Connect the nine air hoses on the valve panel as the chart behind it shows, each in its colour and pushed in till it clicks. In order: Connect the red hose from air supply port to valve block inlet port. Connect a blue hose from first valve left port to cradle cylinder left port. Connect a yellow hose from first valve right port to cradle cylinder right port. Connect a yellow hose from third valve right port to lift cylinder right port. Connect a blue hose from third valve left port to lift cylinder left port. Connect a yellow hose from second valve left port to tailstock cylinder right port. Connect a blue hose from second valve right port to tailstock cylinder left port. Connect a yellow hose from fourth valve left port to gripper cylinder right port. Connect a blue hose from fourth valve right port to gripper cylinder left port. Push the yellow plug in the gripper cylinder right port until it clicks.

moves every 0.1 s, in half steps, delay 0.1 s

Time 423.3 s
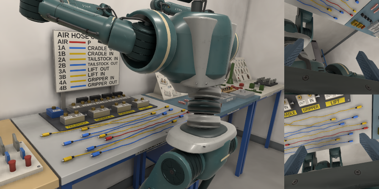C515 R517513534500600501573499569110e589472555 L499518489573565522514455588110e425484410

L546444536480452431500e496516487
L529446544474448430500e495518489
L508452549466446429500e495518489
L489462553462444431500e495518489
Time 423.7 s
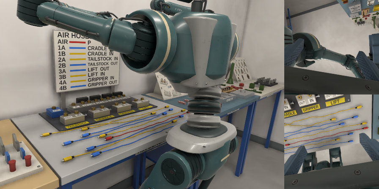C515 R517513534500600501573499569110e589472555 L508507496585533541467473591110e425486409

L475482555456440432500e497518494
L463508558448438433500e496512498
L452536561438438432500
L453568559430438433500
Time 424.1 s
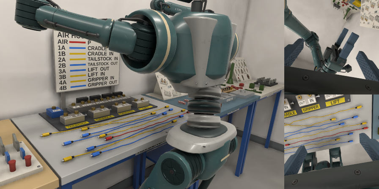C515 R517513534500600501573499569110e589472555 L503503509571512570430530565110e424489408

L455598551423438436500
L459626535419436440500
L464644516416434445500
L471652490417432456500e507504559
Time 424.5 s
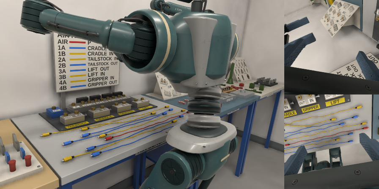C515 R517513534500600501573499569110e589472555 L492528520538537585449585486110e424492419

L474654465420430466500e511502560
L475646439423430474500e513506556
L476634418423432485500e514508554
L476616402428434495500e519506557
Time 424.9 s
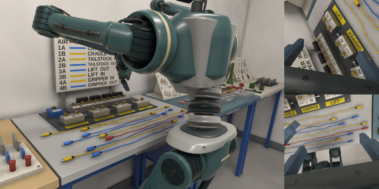C515 R517513534500600501573499569110e589472555 L487558512513573567488568428110e427494428

L477596390433438504500
L478574382438442513500
L478552384443448519500
L479532389446454526500
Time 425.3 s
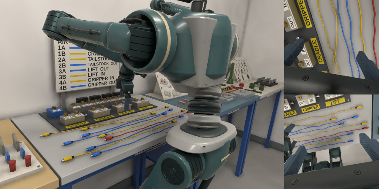C515 R517513534500600501573499569110e589472555 L481581485486598516533520408110e431497441

L480516397452460528500
L481502407458466529500
L480492417464472530500
L482484431468478530500
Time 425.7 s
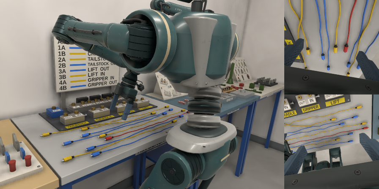C515 R517513534500600501573499569110e589472555 L477584465468593480555501417110e435498447

L485482444473484527500
L487480454479488524500e512508518
L490482463483490522500e510512515
L493484473486494516500
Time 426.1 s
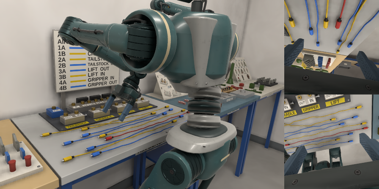C515 R517513534500600501573499569110e589472555 L473579451454578458566499425110e438499452

L496488483491496511500
L497492492495498507500
hold
hold
